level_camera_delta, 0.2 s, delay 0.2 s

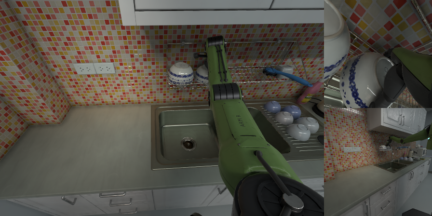R 272 390 719, 21 98 -3, 14 0 99, 96, tips 15 -20 118, 21 123 112, 4 122 115, -13 116 115. Base. Head -29 43. Camera 702, 0 68 73, 100 0 0

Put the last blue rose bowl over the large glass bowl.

R500499500t501526507i497485506m501489503r502492503 B500500500
